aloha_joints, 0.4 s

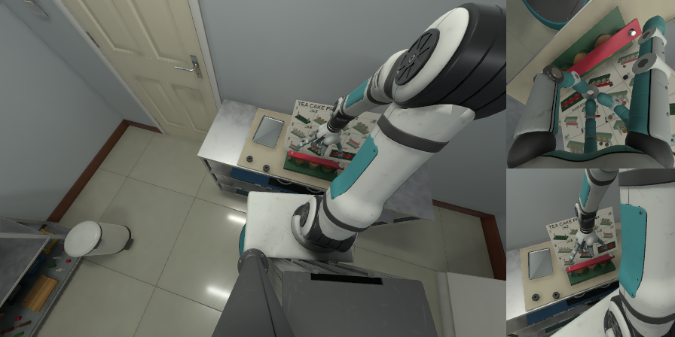R joints 16 18 129 0 33 -2, 443 -108 219, 0 -1 -100, 97 -23 0, 21, tips 0 -19 132, 102 -33 139, 11 15 133, -11 15 133, -94 -30 142. Torso joints 797. Base. Camera 1 190 920, 40 2 -91, 6 -100 0
[0.273, 0.306, 2.259, -0.007, 0.573, -0.038, 0.13, 0.000, -0.019, 0.132, 0.102, -0.033, 0.139, 0.011, 0.015, 0.133, -0.011, 0.015, 0.133, -0.094, -0.030, 0.142, 0.797, 0.000, 0.000, 0.000]

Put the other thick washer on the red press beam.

[0.047, 0.340, 2.269, 0.006, 0.534, 0.227, 0.04, 0.000, -0.016, 0.130, 0.101, -0.033, 0.139, 0.009, 0.012, 0.131, -0.009, 0.012, 0.131, -0.094, -0.030, 0.142, 0.797, 0.000, 0.000, 0.000]
